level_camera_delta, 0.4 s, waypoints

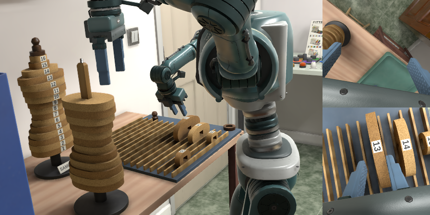R 35 514 1517, 30 86 41, 81 -1 -58, 33. L -119 186 846, 0 100 0, -16 0 -99, 110. Base. Camera 654, -2 31 95, 100 8 0

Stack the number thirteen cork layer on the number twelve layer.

R516545512500499500500 L500500500 B500500500
